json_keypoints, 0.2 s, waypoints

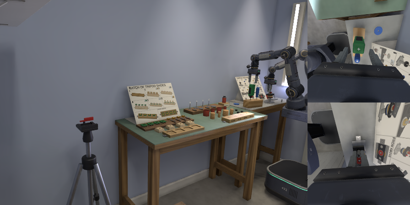R 438 -59 131, 0 0 -100, 100 2 0, 12. L 417 285 254, 0 1 -100, 99 -17 0, 66. Base. Camera -902 2296 548, 81 -54 -23, -55 -84 2
{"right": {"points": [438.6, -58.9, 250.7, 422.4, -59.2, 130.7, 454.1, -58.6, 130.6]}, "left": {"points": [417.2, 283.9, 373.5, 459.7, 278.2, 253.5, 375.1, 292.4, 253.5]}, "base": [0.0, 0.0, 0.000]}

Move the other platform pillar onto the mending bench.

{"right": {"points": [437.4, -76.0, 280.1, 427.1, -76.1, 160.1, 447.1, -75.7, 160.1]}, "left": {"points": [416.8, 283.8, 373.7, 459.4, 278.1, 253.7, 374.7, 292.3, 253.7]}, "base": [0.1, -0.1, 0.000]}
